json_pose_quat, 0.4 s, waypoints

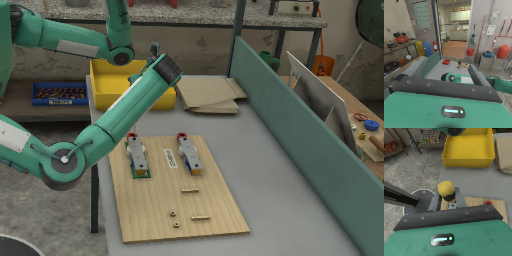R 530 172 1049, -46 63 -62, 81 59 0, 33. L 522 144 1378, 68 -73 -7, -73 -65 -22, 110. Camera 788 -1147 1665, -5 88 -48, 99 12 11
{"right": {"position": [0.530, 0.172, 1.049], "rotation": [0.389, -0.409, -0.802, -0.195], "gripper": 0.033}, "left": {"position": [0.522, 0.144, 1.378], "rotation": [0.202, 0.634, -0.366, 0.651], "gripper": 0.110}}

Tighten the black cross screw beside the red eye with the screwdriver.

{"right": {"position": [0.530, 0.171, 1.042], "gripper": 0.023}, "left": {"rotation": [0.201, 0.633, -0.367, 0.651]}}
